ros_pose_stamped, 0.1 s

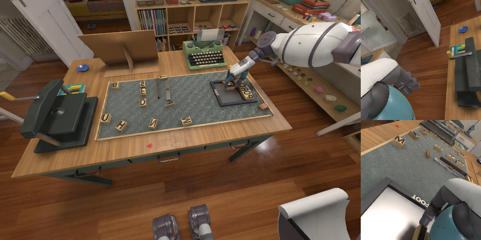R 722 -461 51, 0 1 -100, 7 100 0, 27, tips 22 25 153, 22 90 155, 9 55 79. L 369 563 395, 0 1 -100, -88 -48 0, 119, tips 22 14 152, 30 -130 154, 6 -130 154. Base. Camera 219 -16 565, 53 -12 -84, -23 -97 0
right_pose: {position: {x: 0.7222, y: -0.4611, z: 0.0515}, orientation: {x: -0.035, y: -0.999, z: -0.003, w: 0.001}}
right_gripper: {position: 0.0273}
right_thumb: {thumb_x: 0.0216, thumb_y: 0.0251, thumb_z: 0.1532}
right_index: {index_x: 0.0219, index_y: 0.0902, index_z: 0.1547}
right_middle: {middle_x: 0.0087, middle_y: 0.0554, middle_z: 0.0785}
left_pose: {position: {x: 0.3695, y: 0.5628, z: 0.3954}, orientation: {x: -0.860, y: 0.510, z: 0.001, w: 0.002}}
left_gripper: {position: 0.1190}
left_thumb: {thumb_x: 0.0215, thumb_y: 0.0136, thumb_z: 0.1519}
left_index: {index_x: 0.0299, index_y: -0.1296, index_z: 0.1536}
left_middle: {middle_x: 0.0058, middle_y: -0.1302, middle_z: 0.1545}
base: {forward: 0.0000, left: 0.0000, turn_left: 0.000}

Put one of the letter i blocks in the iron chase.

right_pose: {position: {x: 0.7254, y: -0.4608, z: 0.0425}, orientation: {x: -0.035, y: -0.999, z: -0.002, w: 0.000}}
right_gripper: {position: 0.0120}
right_thumb: {thumb_x: 0.0225, thumb_y: 0.0377, thumb_z: 0.1512}
right_index: {index_x: 0.0239, index_y: 0.0782, index_z: 0.1526}
right_middle: {middle_x: 0.0087, middle_y: 0.0555, middle_z: 0.0785}
left_pose: {position: {x: 0.3694, y: 0.5629, z: 0.3954}, orientation: {x: -0.860, y: 0.510, z: 0.001, w: 0.002}}
base: {forward: 0.0001, left: -0.0001, turn_left: 0.000}
